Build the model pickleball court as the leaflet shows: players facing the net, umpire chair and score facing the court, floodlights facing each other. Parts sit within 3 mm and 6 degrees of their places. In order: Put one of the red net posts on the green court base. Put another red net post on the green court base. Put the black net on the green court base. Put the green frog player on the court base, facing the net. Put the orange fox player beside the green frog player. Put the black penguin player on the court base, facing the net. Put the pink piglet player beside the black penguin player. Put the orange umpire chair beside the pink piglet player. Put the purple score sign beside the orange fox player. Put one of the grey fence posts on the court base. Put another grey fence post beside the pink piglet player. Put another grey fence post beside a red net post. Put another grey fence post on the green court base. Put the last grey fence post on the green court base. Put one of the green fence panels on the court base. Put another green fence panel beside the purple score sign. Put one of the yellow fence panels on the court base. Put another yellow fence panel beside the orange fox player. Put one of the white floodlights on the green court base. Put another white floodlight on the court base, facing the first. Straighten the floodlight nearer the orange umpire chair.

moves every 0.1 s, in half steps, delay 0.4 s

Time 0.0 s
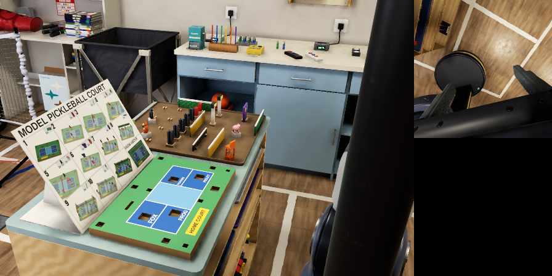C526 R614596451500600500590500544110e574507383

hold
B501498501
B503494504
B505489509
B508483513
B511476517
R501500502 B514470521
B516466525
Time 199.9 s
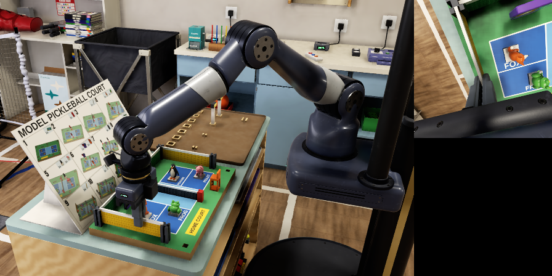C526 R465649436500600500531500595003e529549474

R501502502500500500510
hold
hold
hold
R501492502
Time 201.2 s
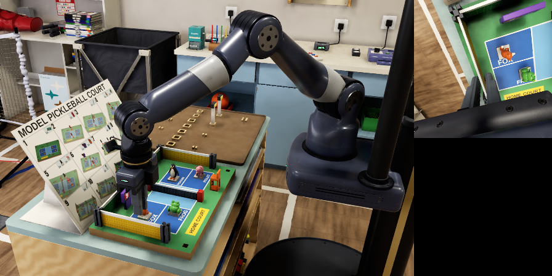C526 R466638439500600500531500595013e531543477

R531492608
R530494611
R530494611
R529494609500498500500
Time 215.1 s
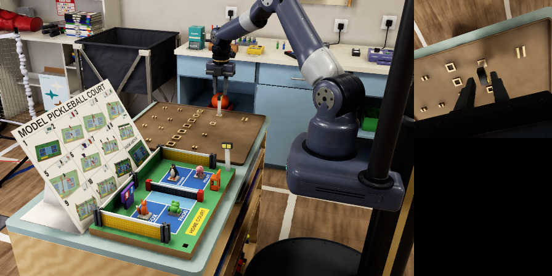C526 R516637629500600500596499471030e558533571

hold
hold
R502498499500498500470
hold
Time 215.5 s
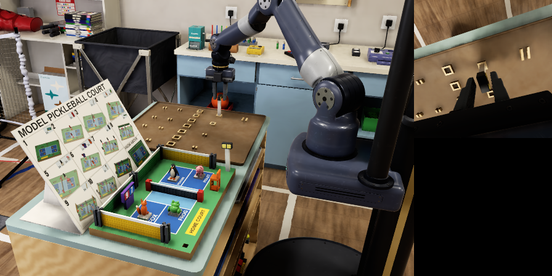C526 R516642629500600500596499471030e557536572

hold
hold
hold
hold
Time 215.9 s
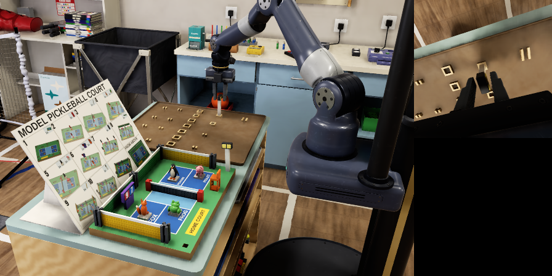C526 R516642629500600500596499471025e557536573

hold
R500498497
R502498496
hold
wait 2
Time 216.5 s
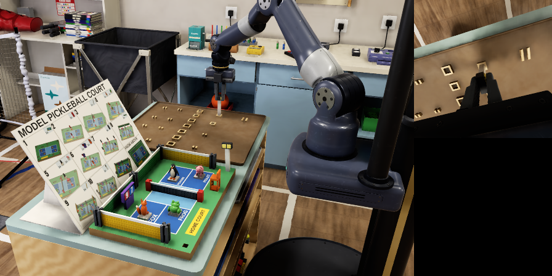C526 R516642629501600500596499472015e557536573

R500470497
R501442492
R497426467500492500500
R495428441500482500500
R491442416500478500500
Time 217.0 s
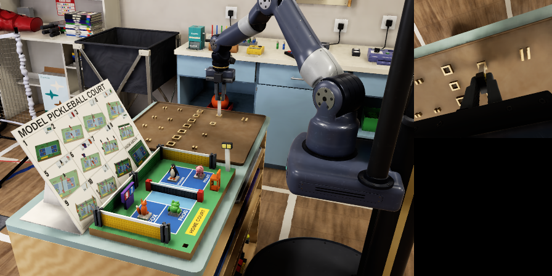C526 R516642629500600500596500472015e557535572

R491464401500478500500
R491480393500478500500
R489490395500476500500
R488494390497476500500
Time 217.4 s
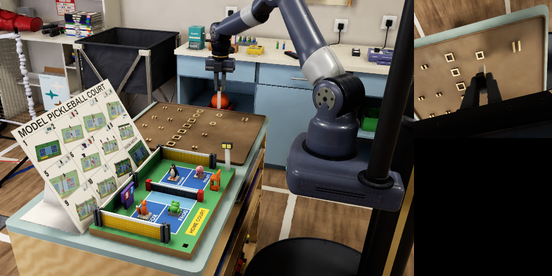C526 R515628622500600500598500478015e560527564

R489496392497478500500
R488496393498478501500
R488496393500478500500
R489496392500478500500
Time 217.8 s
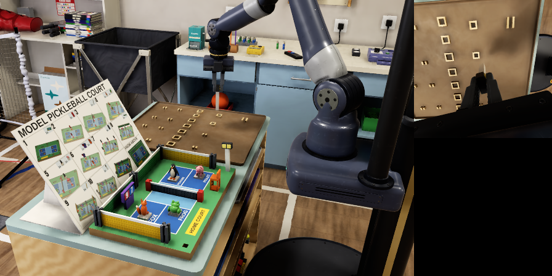C526 R513623600500600501600500495015e563517550

R489496392498476501500
R488494393498476501500
R488494393497478500500
R487496391497478500500
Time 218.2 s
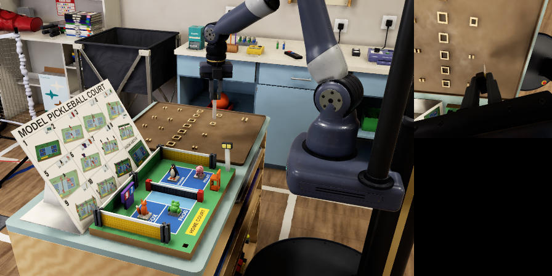C526 R510622579500600500599500510015e565511538

R488496393500476500500
R488496393500476500500
R488496393498478501500
R486496394497478500500
